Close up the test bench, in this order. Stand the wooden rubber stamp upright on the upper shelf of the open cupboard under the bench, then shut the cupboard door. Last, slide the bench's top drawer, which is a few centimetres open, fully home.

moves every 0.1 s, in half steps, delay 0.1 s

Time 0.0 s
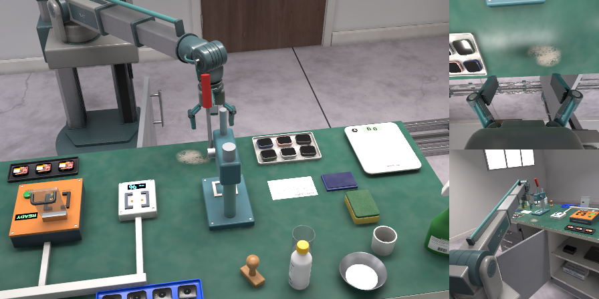C540 R489742569500600500401500487096e474690588

hold
B500502500
B500509500
B500518500
B499527500
B499536500
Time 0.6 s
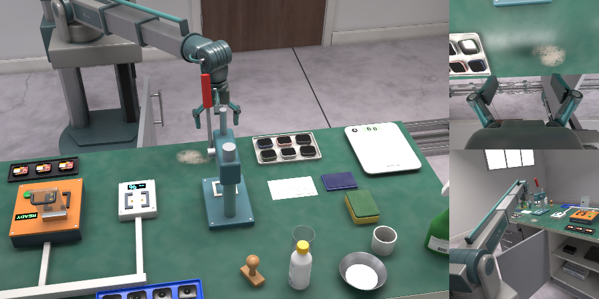C540 R494742570500600500401500487096e477690589

B500543500
B500550500
B499556500
B499562501
B499566501
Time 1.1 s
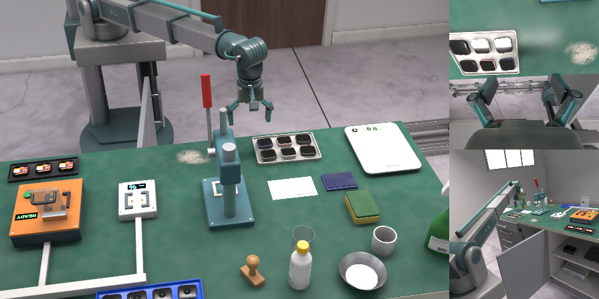C540 R519742574500600500401500487096e501690592

B499569500
B499571500
B499572500
B499572500
B499570500
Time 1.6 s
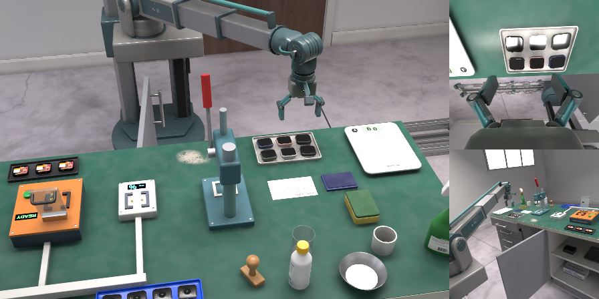C540 R556742579500600500401500487096e537690598

B499567500
B499563501
B500559501
B500553500
B499546500
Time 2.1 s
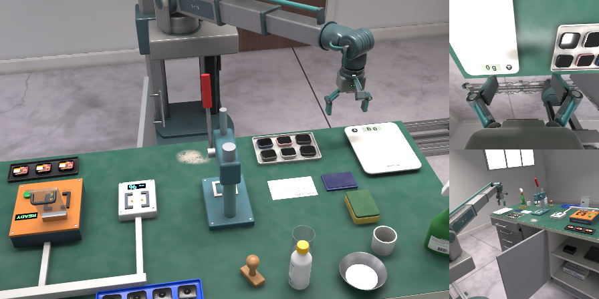C540 R590742584500600500401500486096e572690603

B499539500
B500531500
B500522500
B500513500
hold
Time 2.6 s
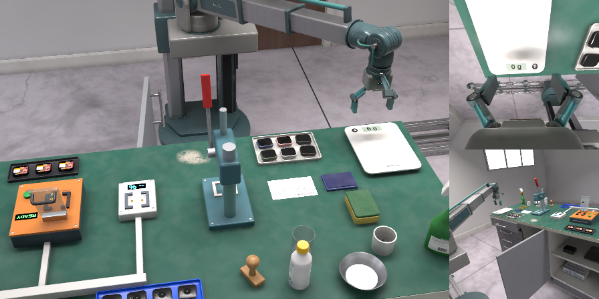C540 R607742587500600500401500486096e591690606

hold
hold
hold
hold
hold
R483498477494502499500
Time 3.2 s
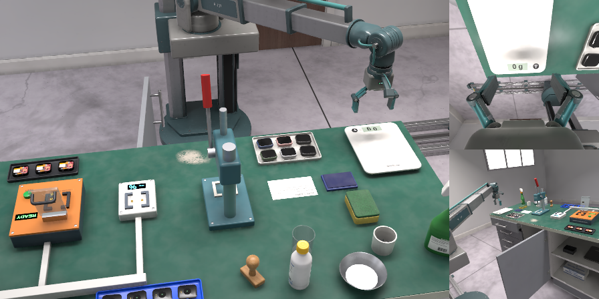C540 R607742587500600500401500486096e592690606

R464498452488506498500
R442496422477510497500
R428496401471512498474
R418494389467514498500
R415494383467514498500
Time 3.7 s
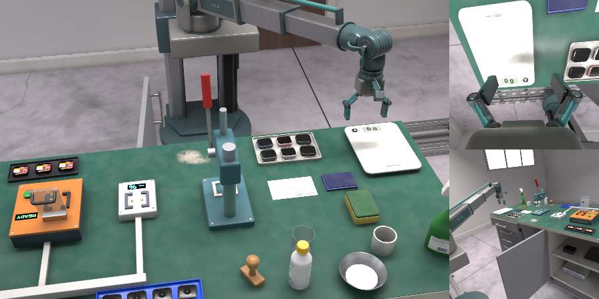C540 R598742574501599488400500492096e585690602

R413494382465514497500
R413494382464514499500
R412492383463514501500
R413492382465514502500
R413492382465512502500
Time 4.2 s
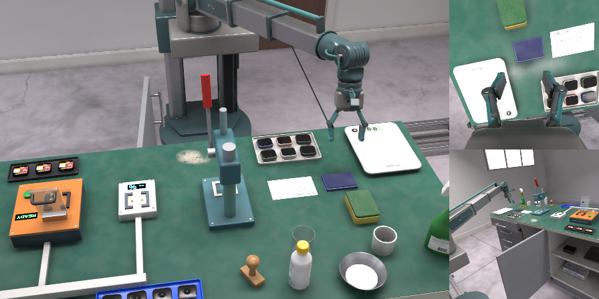C540 R580740550499593464400500502070e570692592

R413492382465512502500
R413490382465514502500
R413490382464514504500
R413490382466514505500
R415492383466514505500
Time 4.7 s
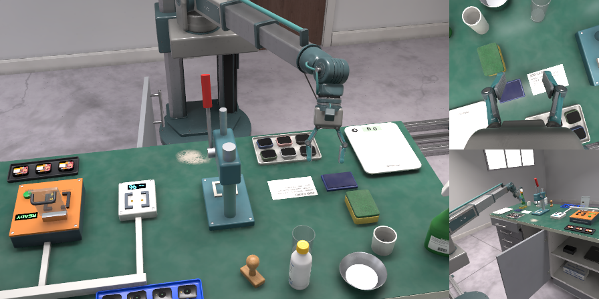C540 R562739525493582443401500512070e557695581

R415490383466514505500
R415490383465514506500
R415490383467512507500
R414492384467512507500
R411500385469512506500
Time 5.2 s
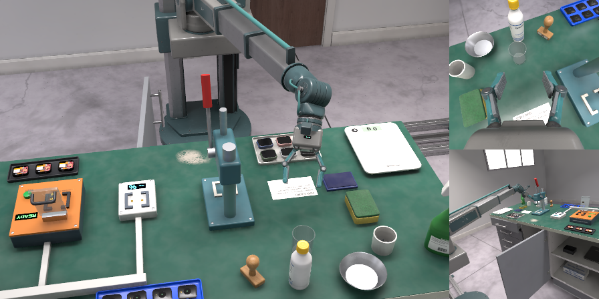C540 R545737501484566427402500521070e546701567

R410508387471512507500
R409520393477510506500
R411534403482506504500
R420540424489504503500
R437536444
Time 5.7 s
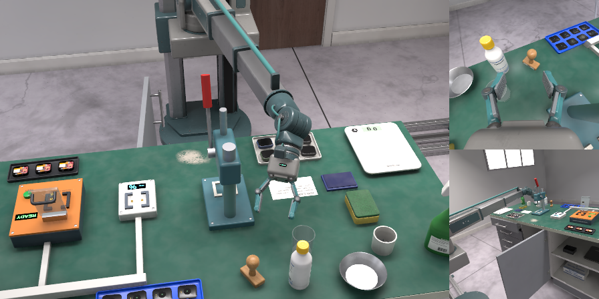C540 R526740478477552418404500528070e534711551

R462526469
hold
hold
R498500499
hold
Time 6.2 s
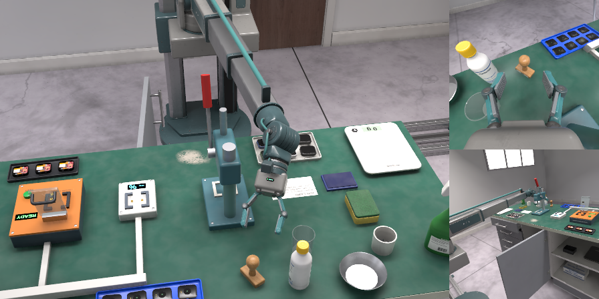C540 R520744473476550417404500528070e528717544

hold
hold
R495510484
R491520466
R485530447
R482536436
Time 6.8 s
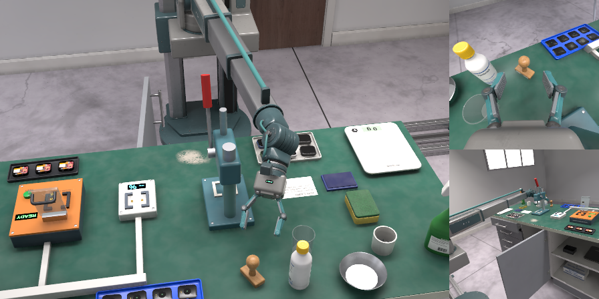C540 R519745471476550417404500528070e527718542

R481536438
R481536442500500500460
R486530450500500500460
R488524458500500500460
R493516471
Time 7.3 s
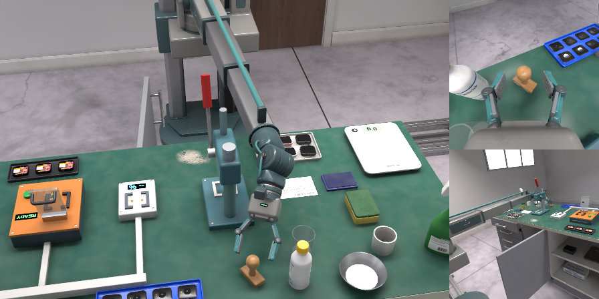C540 R515752459475550417404500528070e524724530

R496510486500500500460
R497504496500500500460
R498500499500500500463
hold
hold
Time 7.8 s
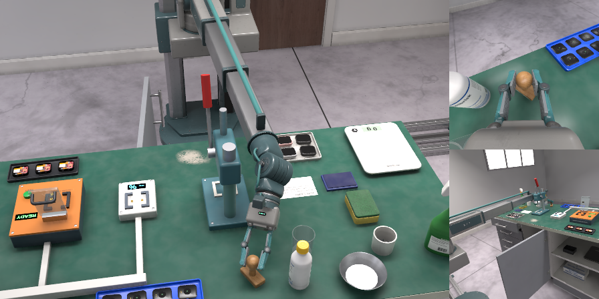C540 R514754455475550417404500528029e523726527

hold
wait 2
R509482518
R516464538
R529446565497498501500
R536444587
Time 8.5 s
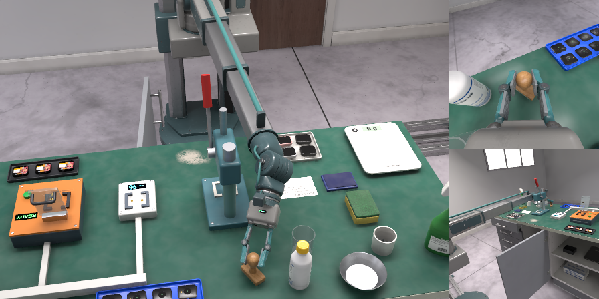C540 R515752457475551417404500528029e524724529

R541452606500496500500
R544464623500494500500
R538470633500492500500
R535474639500492500500
R527476641500490500500
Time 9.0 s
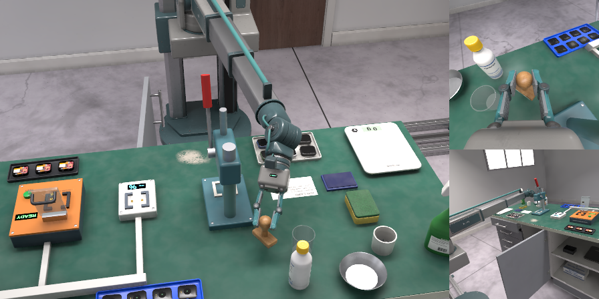C540 R523743479478550416403500525029e529716551

R517480643500490500500
R507482644500490500500
R498484644500490500500
R485486644500490500500
R475488641500490500500
